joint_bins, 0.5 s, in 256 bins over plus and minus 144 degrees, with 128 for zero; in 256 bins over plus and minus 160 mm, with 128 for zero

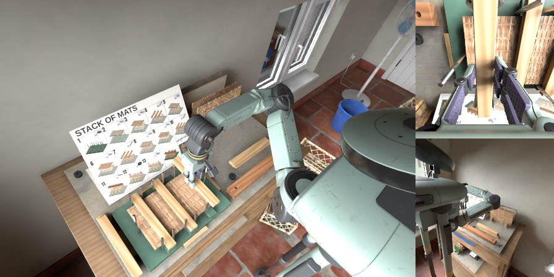R joints 39 111 -64 126 -58 97 -87, 510 172 145, 0 0 -100, -1 100 0, 29. Torso joints 618. Base. Camera 190 498 891, 43 -49 -76, -66 -75 11

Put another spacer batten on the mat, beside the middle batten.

128 125 122 133 122 124 129 0 128 128 128 128
